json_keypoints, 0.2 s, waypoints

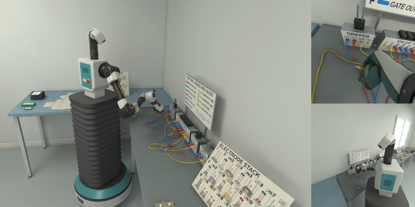R 380 -369 83, 21 39 -90, 56 -80 -21, 0, tips 19 36 105, 19 55 108, 6 46 62, -10 43 56, -22 42 51. Base. Camera -987 -1387 846, 74 56 -37, 62 -78 4
{"arm": {"points": [354.7, -415.5, 190.9, 374.4, -360.9, 85.4, 385.6, -377.0, 81.1], "thumb": [18.8, 35.7, 105.5], "index": [18.9, 55.4, 107.5], "middle": [6.3, 45.6, 62.4], "ring": [-10.0, 43.3, 55.8], "little": [-21.7, 42.4, 50.9]}, "base": [0.0, 0.0, 0.000]}

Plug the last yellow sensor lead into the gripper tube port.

{"arm": {"points": [355.7, -428.4, 183.3, 391.1, -380.2, 78.8, 395.7, -399.0, 73.6], "thumb": [20.6, 55.1, 92.6], "index": [22.7, 37.2, 94.4], "middle": [6.3, 45.4, 61.5], "ring": [-10.1, 42.5, 55.4], "little": [-21.7, 42.0, 50.3]}, "base": [-0.7, -0.6, 0.000]}
